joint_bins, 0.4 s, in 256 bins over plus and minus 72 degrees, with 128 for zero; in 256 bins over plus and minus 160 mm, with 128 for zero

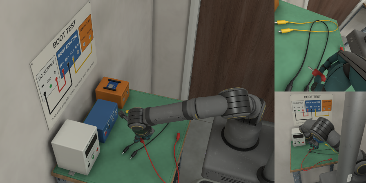R joints -80 43 -61 96 18 74 144, 426 173 50, 33 12 -94, -53 -80 -28, 1, tips 15 29 89, 15 48 91, 5 38 53. Torso joints 482. Base. Camera 159 953 1061, 25 -70 -67, -95 -32 -1

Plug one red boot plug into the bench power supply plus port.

143 127 144 118 132 108 90 2 128 128 128 128 128 128 128 128 128 128 128 128 128
